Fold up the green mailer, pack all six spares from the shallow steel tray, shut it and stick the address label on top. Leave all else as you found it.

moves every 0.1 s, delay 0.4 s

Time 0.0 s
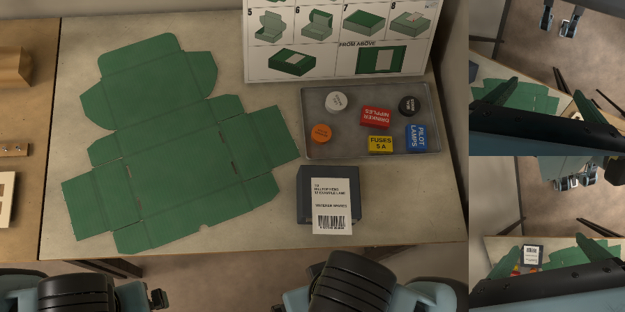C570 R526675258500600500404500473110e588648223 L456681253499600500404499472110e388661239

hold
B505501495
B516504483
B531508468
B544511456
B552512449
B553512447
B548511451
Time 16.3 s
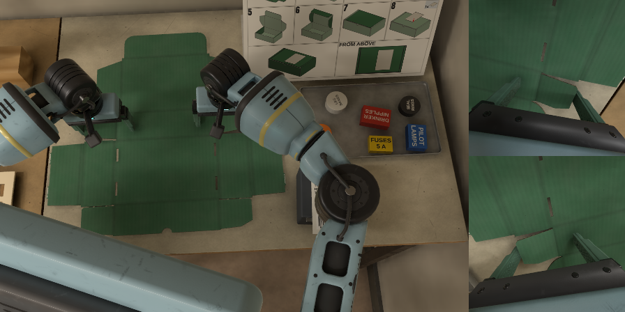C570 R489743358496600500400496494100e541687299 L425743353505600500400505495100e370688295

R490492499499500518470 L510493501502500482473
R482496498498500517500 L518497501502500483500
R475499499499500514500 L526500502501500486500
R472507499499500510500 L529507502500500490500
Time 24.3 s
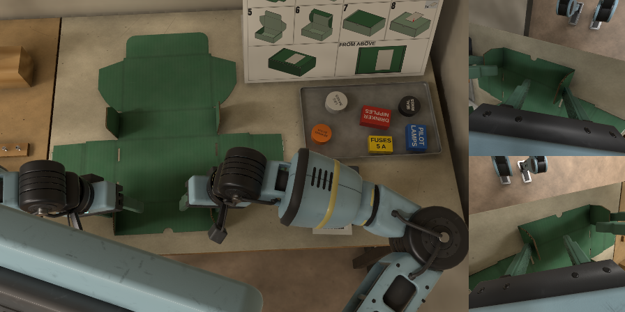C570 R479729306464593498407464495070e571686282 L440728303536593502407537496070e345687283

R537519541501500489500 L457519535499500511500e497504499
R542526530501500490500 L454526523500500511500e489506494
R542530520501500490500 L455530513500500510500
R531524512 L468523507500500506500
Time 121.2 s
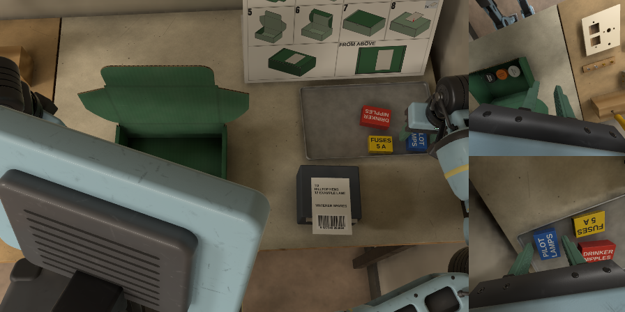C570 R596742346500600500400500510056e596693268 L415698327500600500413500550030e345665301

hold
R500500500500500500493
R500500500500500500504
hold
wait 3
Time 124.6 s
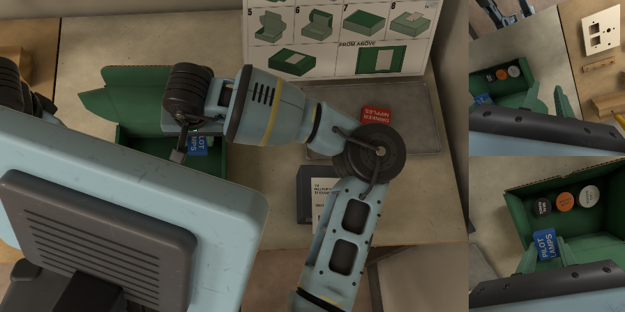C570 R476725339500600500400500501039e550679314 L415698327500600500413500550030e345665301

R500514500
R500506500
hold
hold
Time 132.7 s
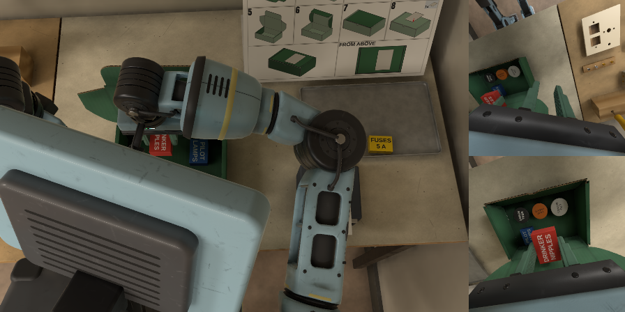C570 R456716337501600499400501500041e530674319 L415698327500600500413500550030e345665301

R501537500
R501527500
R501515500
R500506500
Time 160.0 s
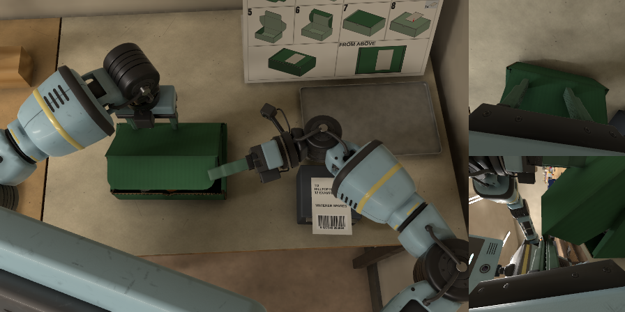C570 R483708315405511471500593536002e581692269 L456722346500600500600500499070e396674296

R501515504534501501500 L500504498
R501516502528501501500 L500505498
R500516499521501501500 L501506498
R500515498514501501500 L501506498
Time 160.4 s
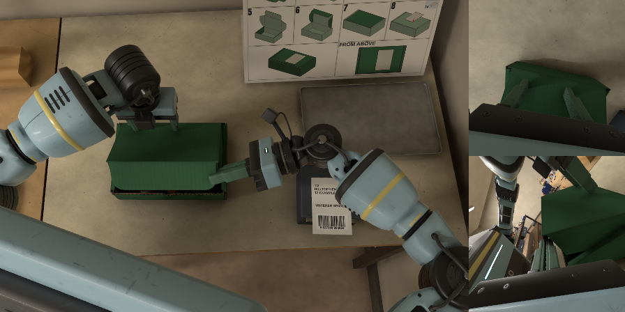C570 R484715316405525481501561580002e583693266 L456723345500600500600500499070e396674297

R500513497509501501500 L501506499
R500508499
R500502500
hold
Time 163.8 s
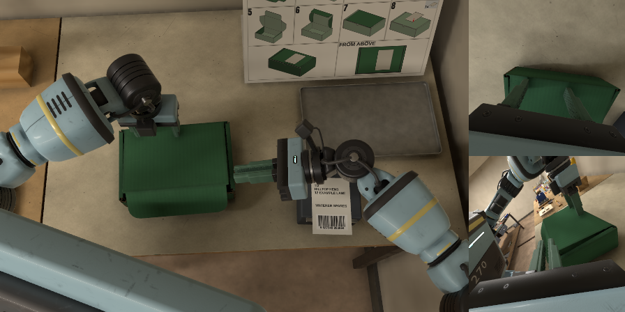C570 R497710319403523503512536593008e592694251 L456727344501600499600499499070e394675297

R505493520482526516500 L457487508500491500500
R501496515485523514500 L458496508500492500500e470494496
R501499510488518512500 L466498506500494500500
R501500508489516511500 L471499505500495500500
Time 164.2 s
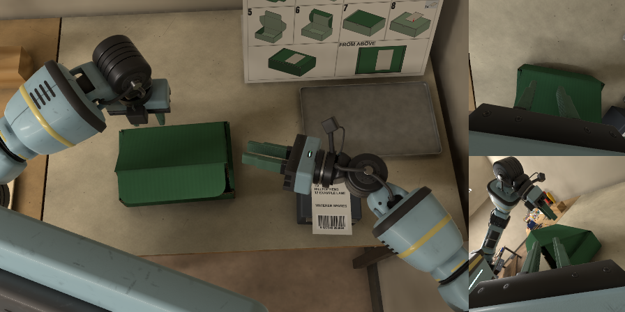C570 R501704328407509534533557575026e595695244 L451710345500600500600500507030e391668295

R500502506489515510500 L472499506500495500500
R499503504490514510500 L472500506499495500500
R500504503490514510500 L473500505499495501500
R501504503491514510500 L473500505500494501500
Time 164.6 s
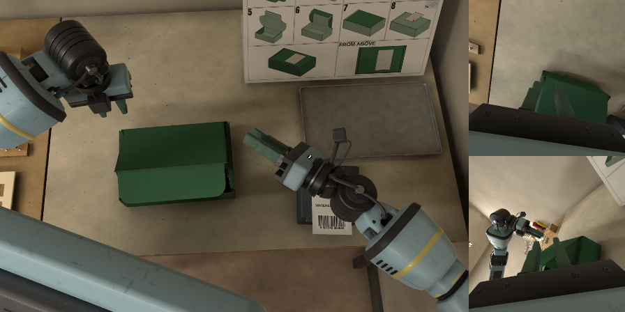C570 R502703334419502559539577551026e596698242 L436708348500600500599499517030e382666294

R500506501490517512500e492525507 L466499506500493500500
R500510499487521515500e488530511 L455499508500492500500
R500513495486523516500 L464499506500494500500
R500514492487522515500 L485499502
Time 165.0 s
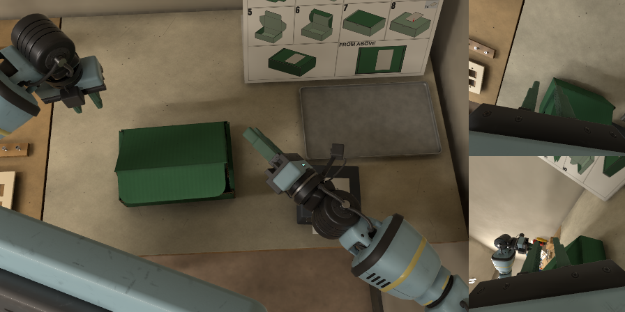C570 R502704336436501577534590527026e595707242 L422708351500600500597500526030e372667292

R501514490489520513500
R501514490491517510500
R499509493495511506500
R499504497498505502500
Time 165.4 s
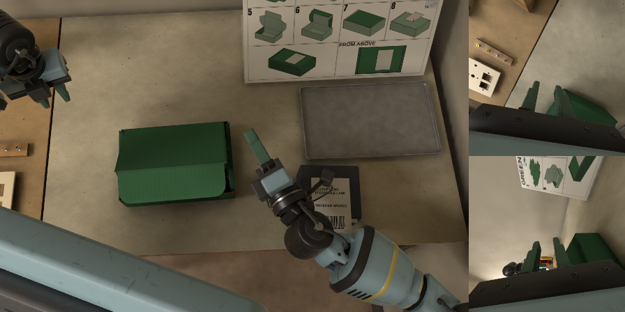C570 R502708335459505591520598504026e591717246 L408708354500600500594500535030e366667291

hold
hold
hold
hold
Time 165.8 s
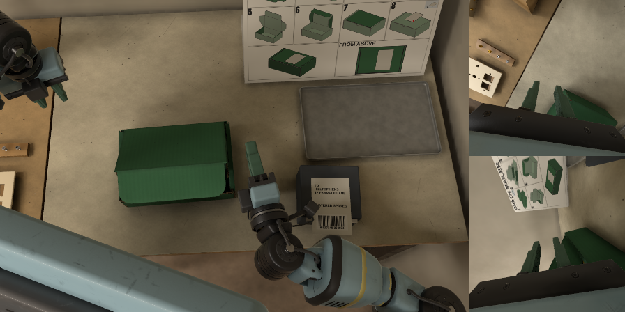C570 R502713331480512597503599488026e583727253 L408708354500600500594500535030e365667290

hold
R499500500
hold
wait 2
B498500494
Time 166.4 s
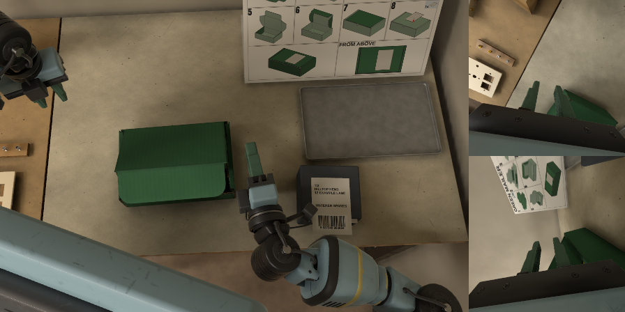C570 R502713331481512597502599488026e583728253 L408708354500600500594500535030e366667290

B492500481
B484500464
L501499498 B477501449
B473501439
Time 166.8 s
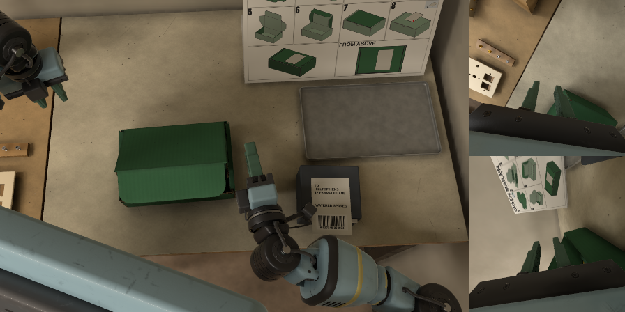C570 R502713331482512597502599488026e582728253 L408708354500600500594500535030e366667290

B471501435
B472501435
B474502441
B478501450
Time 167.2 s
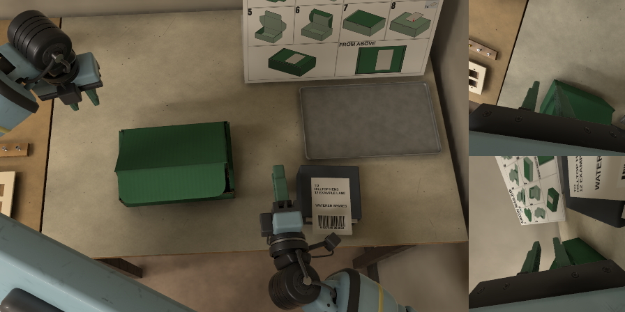C570 R518713316494512599501599488026e587728234 L427708351500600500597500523030e375667293

B484501464
B492500480
hold
hold
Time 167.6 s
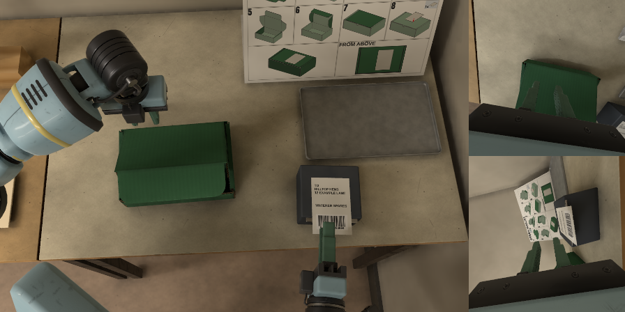C570 R540713287514512598498599488026e591728188 L459708340500600500600500502030e398667294

hold
hold
hold
hold
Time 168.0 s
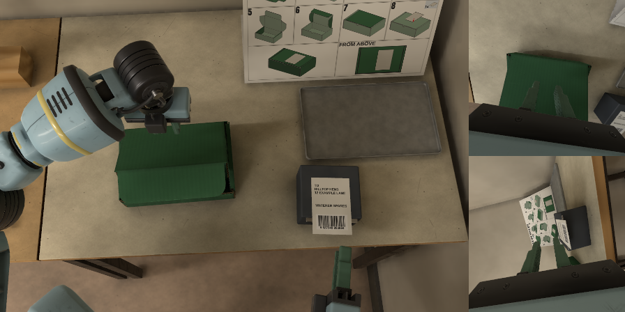C570 R543713282518512598498599488026e591728181 L464708338500600500600500499030e402667293

hold
R477491508500498500500 L500508504500498500540
R454482517500495500500 L500516507500497500500
R445479521500494500500 L500520509500496500500
R445480520500495500500e467502562 L500520509500496500500
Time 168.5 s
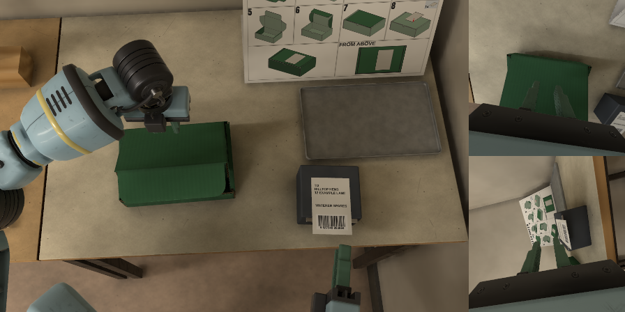C570 R543713282518512598498599488026e591728181 L464708338500600500600500499030e401667294

R445480519500495500500 L501519508500496500500
R445482519500494500500 L501518508500496500500
R444488519500494500500 L500514506
R443494520500494500500 L500509504
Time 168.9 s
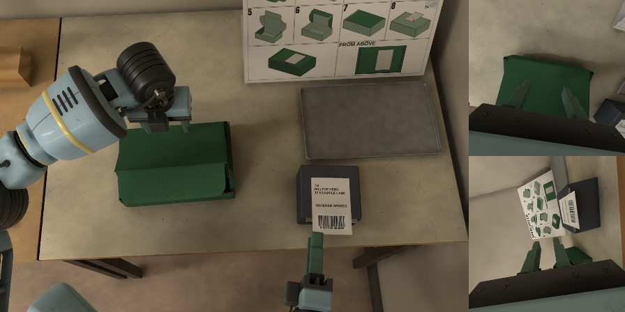C570 R527707289512512599498599488026e582732200 L464713341500600500600500503069e402670294

R442499519500494500500 L500505502
R442502519500494500500e458496528
R442503519500494500500e459495524
R445503518500495500500e460495520
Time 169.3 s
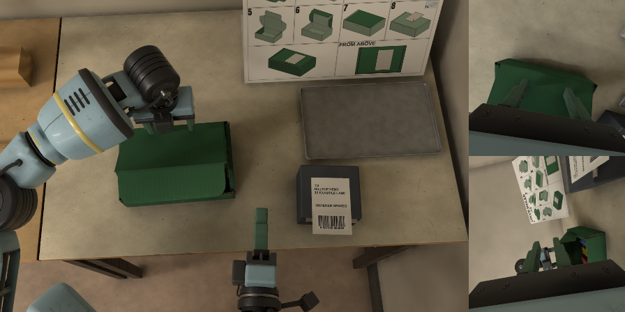C570 R503699297504512599500599488026e565731224 L464721344500600499600500508070e404674295

R462502512500497501500
R482501505
R495501502
hold
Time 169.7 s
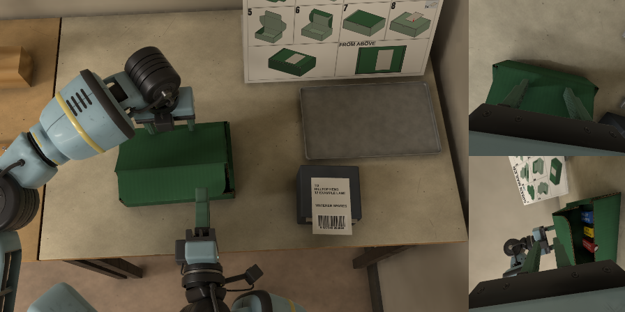C570 R477700306495513599501599487026e546729237 L464722344500600500600500508070e404675295

R500500500
hold
hold
hold
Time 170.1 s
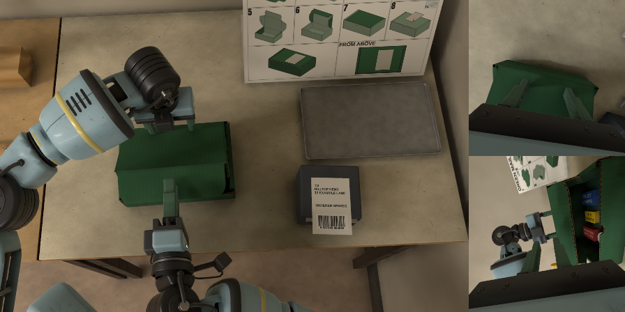C570 R466700310493512599501599488026e538728241 L464722344500600500600500508070e404675295

hold
R500506501 L500502499
R500511502 L500503498
R500512502 L500503498
R500511502
R500512503 L500502499
R500513505
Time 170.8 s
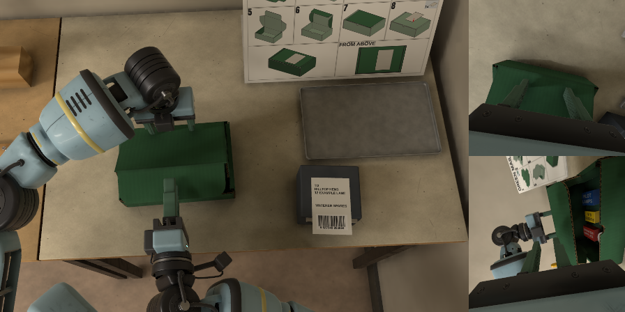C570 R466702310493512599501599488026e538730240 L464723344500600500600500508070e404675295

R500513506 L500503498
R500512507
R500511508
R500510508
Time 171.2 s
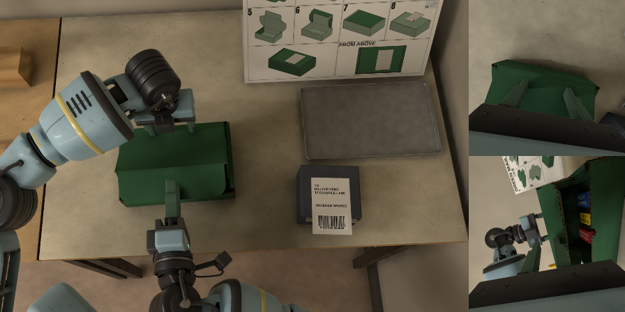C570 R466706311492512599501599488026e538732239 L464723344500600500600500508070e404675296

R500506506
L500502499
hold
hold
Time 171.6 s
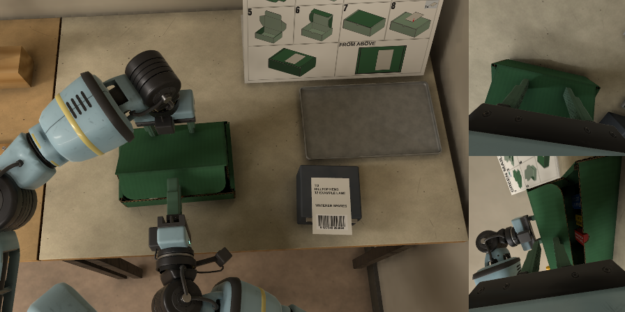C570 R466711313492512599501599488026e538734237 L464723343500600500600500508070e403675296

R501502502
R500504503 L500503499
R500507503 L501503498
R501508502 L501504498
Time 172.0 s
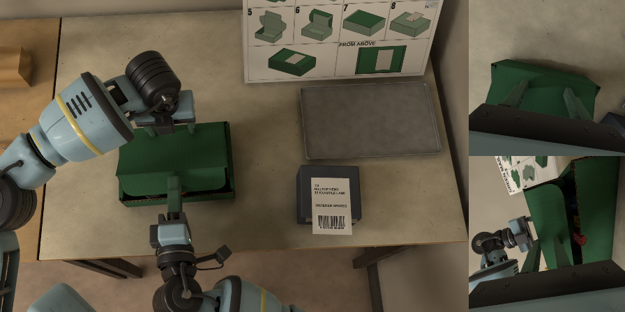C570 R466713314492513599501599487026e538735237 L464723343500600500600500508070e403675296

R501510501 L501505498
R501510500 L500505498
R501510500e503502498 L500505498
R501508500 L500505498
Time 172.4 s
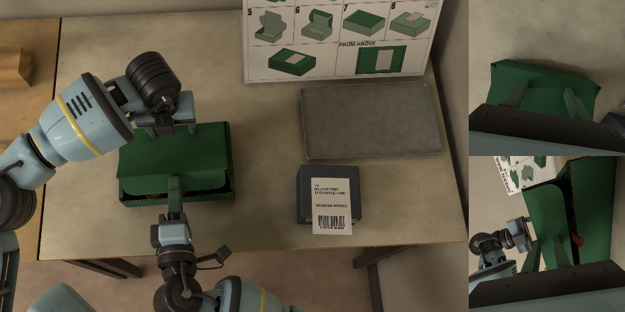C570 R466715315492513599501599487026e538735237 L464724343500600500600500508070e403675296

R501507500
R501507499 L500505499
hold
R501501501
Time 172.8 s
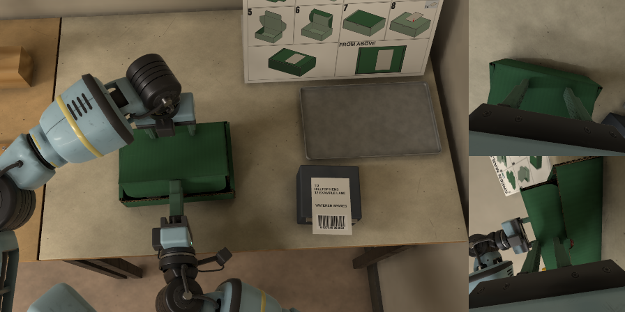C570 R466719314492513599501599487026e539737235 L464725343500600500600500508070e403676296

hold
hold
R501499495
R502498488 L500505499
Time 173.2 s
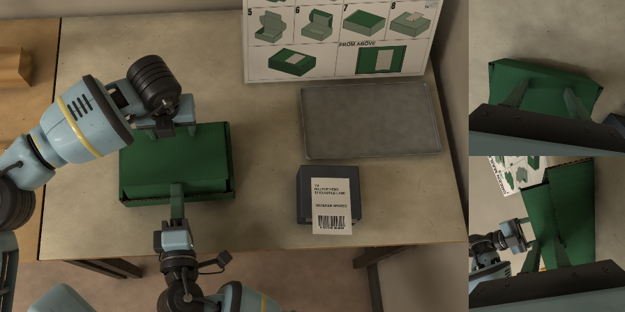C570 R466722313492513599501599487026e540739234 L464725342500600500600500508070e402676296

R502495481 L501507498
R506492476 L501509498
R523486472501502500500 L501512498
R542481470501505500500e531497488 L500512498
R555484474501506500500e540495482 L500510499
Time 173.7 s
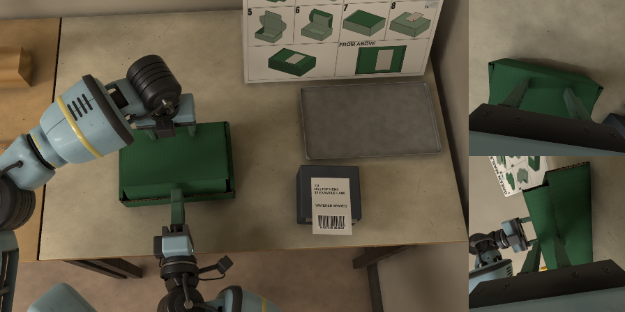C570 R466721310492513599501599487026e540739234 L464725342500600500600500508070e402676296

R560490481501506499500e546495474 L500508499
R563495487501506499500e549495467
R564497490502506500500e549493461 L501505500
R564499491502506500500e548490456 L500497500
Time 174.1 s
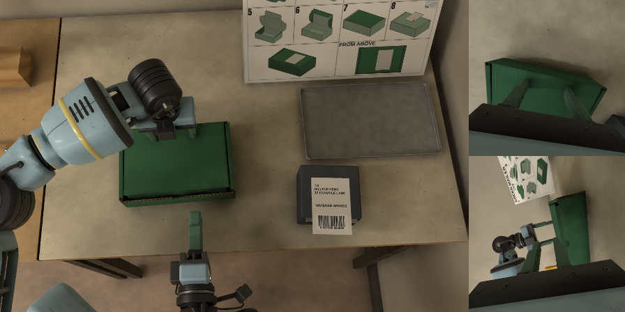C570 R479715297497511599500599489026e548740230 L464727342500600500600500508070e402677296

R564499491501506500500e545486452 L500486500500500500460
R564501490501506500500e541483447 L501475495
R561505489502506500500e536483444 L502471486
R553519490501506500500 L502475478
